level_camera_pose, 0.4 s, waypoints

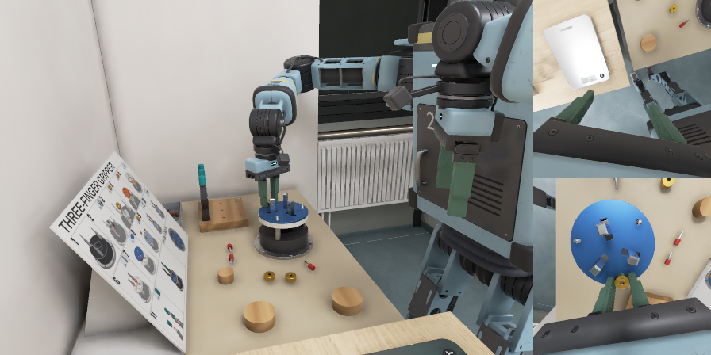R -7 363 851, 0 100 0, -77 0 -64, 25. L 251 191 453, 0 100 0, 30 0 95, 94. Base. Camera 473, -1 33 94, 100 4 0
R498591463500600500423500436025 L563548363500600500530500595094 B500500500

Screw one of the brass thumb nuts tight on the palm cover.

R498591463500600500400500505015
